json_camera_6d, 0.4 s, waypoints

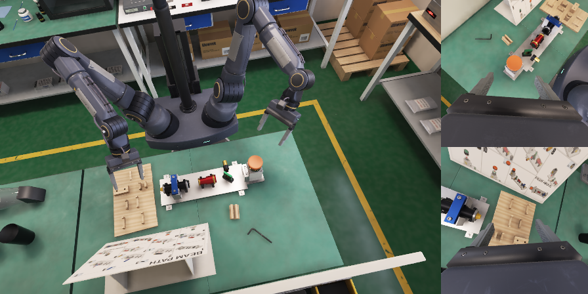R -353 131 958, 5 89 46, -80 31 -51, 90. L 188 -46 933, -35 78 52, -72 -58 38, 90. Base. Camera 1049, -6 -49 -87
{"right": {"position": [-0.353, 0.131, 0.958], "rotation": [0.592, 0.339, -0.731, -0.804, 0.308, -0.508], "gripper": 0.090}, "left": {"position": [0.188, -0.046, 0.933], "rotation": [-0.601, 0.240, -0.762, -0.718, -0.582, 0.382], "gripper": 0.090}, "base": [0.000, 0.000, 0.000]}

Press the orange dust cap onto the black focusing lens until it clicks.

{"done": true}
